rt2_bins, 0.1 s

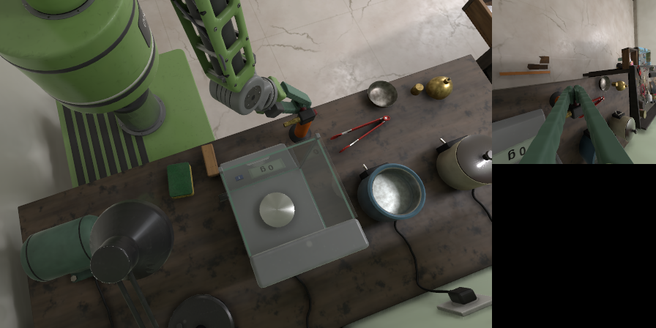R 531 -348 122, 58 13 -80, 80 4 59, 0. Camera 268 -670 860, 9 27 -96, 94 -34 -1

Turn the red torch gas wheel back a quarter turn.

0 128 128 128 129 113 128 254
